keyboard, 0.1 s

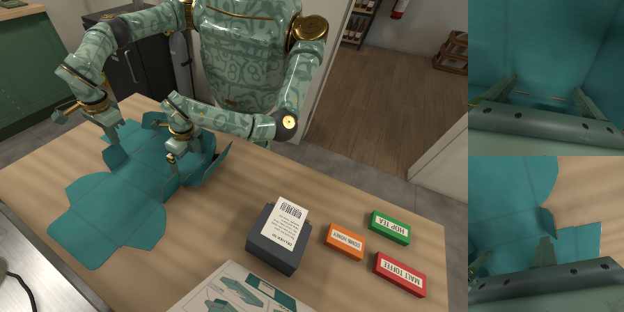R -351 451 465, -5 100 3, -86 -6 51, 0. L -138 535 454, -1 100 0, 51 0 86, 110. Base. Camera 550, 2 74 67, 100 -2 0

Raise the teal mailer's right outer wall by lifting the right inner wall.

R> a12 w19
